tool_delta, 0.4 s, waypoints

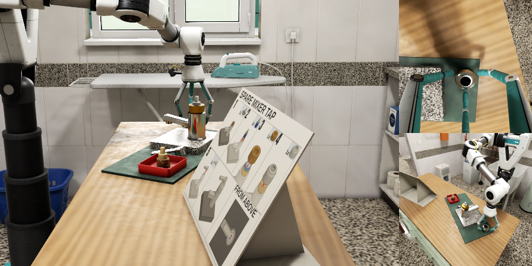R -25 442 1747, -1 100 0, 80 1 59, 68, tips 0 -40 200, 35 20 199, -35 20 199. Camera 484, 0 27 96, 100 0 0

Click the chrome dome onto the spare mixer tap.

R500500517500500500501t500500500i500499500m500500500
